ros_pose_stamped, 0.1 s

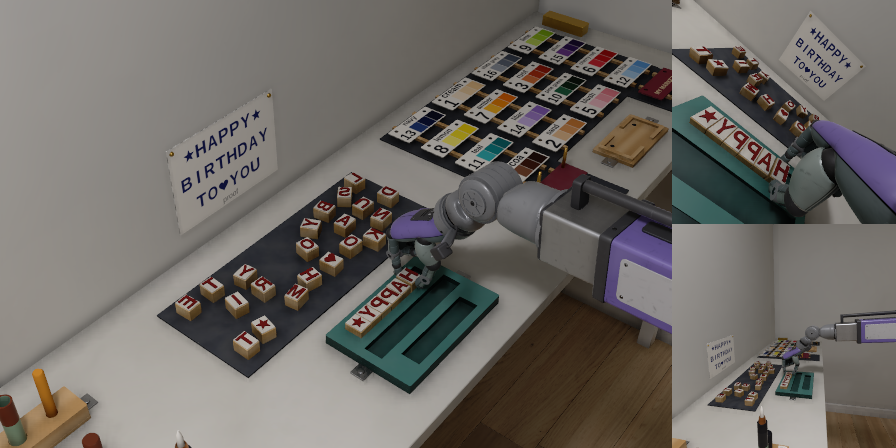R 701 55 836, 0 0 -100, 99 14 0, 7, tips 15 29 122, 15 69 123, 7 33 70, -8 28 64, -16 31 56. Base. Camera 38 776 1743, 58 -51 -64, -67 -74 -2
pose: {position: {x: 0.7010, y: 0.0548, z: 0.8356}, orientation: {x: 0.655, y: 0.755, z: -0.001, w: 0.000}}
gripper: {position: 0.0068}
thumb: {thumb_x: 0.0147, thumb_y: 0.0293, thumb_z: 0.1217}
index: {index_x: 0.0152, index_y: 0.0695, index_z: 0.1227}
middle: {middle_x: 0.0069, middle_y: 0.0328, middle_z: 0.0704}
ring: {ring_x: -0.0078, ring_y: 0.0283, ring_z: 0.0645}
little: {little_x: -0.0164, little_y: 0.0308, little_z: 0.0559}
base: {forward: 0.0000, left: 0.0000, turn_left: 0.000}

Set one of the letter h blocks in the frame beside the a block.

pose: {position: {x: 0.7017, y: 0.0564, z: 0.8317}, orientation: {x: 0.655, y: 0.755, z: -0.001, w: 0.000}}
gripper: {position: 0.0000}
thumb: {thumb_x: 0.0147, thumb_y: 0.0303, thumb_z: 0.1217}
index: {index_x: 0.0152, index_y: 0.0705, index_z: 0.1227}
ring: {ring_x: -0.0078, ring_y: 0.0283, ring_z: 0.0655}
little: {little_x: -0.0160, little_y: 0.0308, little_z: 0.0567}
